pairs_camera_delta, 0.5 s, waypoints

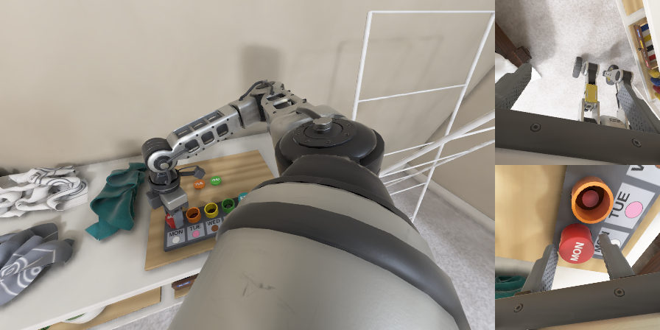R -213 147 475, -12 81 58, 73 47 -50, 53. L -403 271 -19, 0 73 68, 40 -62 67, 110. Base. Head -66 43. Camera 491, 0 -73 -68

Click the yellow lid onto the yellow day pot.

R: position x=-12 y=-32 z=-10 rotation rx=+0.0 ry=+0.0 rz=+0.0 | L: position x=+0 y=+0 z=+0 | base forward=+1 left=+0 turn_left=-0.1 | head pan=+0.2 tilt=+0.0
